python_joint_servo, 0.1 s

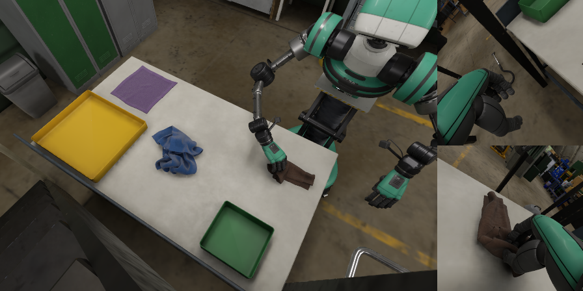R joints 47 33 -42 87 85 -64 -52, 532 -58 26, 5 22 -97, 20 95 23, 4, tips 16 40 122, 21 59 124, 4 60 124, -13 58 122, -28 59 109. L joints 25 54 -4 125 48 -90 30, 480 295 150, -2 -1 -100, -100 0 2, 41, tips 15 -19 124, 21 -75 125, 4 -74 125, -13 -75 122, -28 -77 109. Torso joints 230. Base. Camera 1090 26 1044, -40 -30 -86, -62 79 1
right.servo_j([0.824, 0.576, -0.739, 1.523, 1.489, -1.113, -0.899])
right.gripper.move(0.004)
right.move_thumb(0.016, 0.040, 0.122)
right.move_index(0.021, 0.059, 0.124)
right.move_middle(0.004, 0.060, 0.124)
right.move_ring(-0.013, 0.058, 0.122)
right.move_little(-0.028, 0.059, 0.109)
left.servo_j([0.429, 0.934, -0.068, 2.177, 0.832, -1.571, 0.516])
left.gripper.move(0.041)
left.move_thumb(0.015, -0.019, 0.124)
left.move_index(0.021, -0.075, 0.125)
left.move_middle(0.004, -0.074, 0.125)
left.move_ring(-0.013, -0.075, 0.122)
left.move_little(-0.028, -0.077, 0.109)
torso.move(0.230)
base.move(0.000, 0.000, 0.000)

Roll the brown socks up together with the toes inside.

right.servo_j([0.972, 0.515, -0.813, 1.447, 1.468, -1.291, -0.928])
right.gripper.move(0.000)
right.move_thumb(0.017, 0.047, 0.120)
right.move_index(0.021, 0.054, 0.123)
right.move_middle(0.004, 0.059, 0.123)
right.move_ring(-0.013, 0.057, 0.122)
left.servo_j([0.428, 0.934, -0.066, 2.177, 0.832, -1.571, 0.516])
left.gripper.move(0.040)
left.move_index(0.021, -0.074, 0.125)
left.move_middle(0.004, -0.075, 0.125)
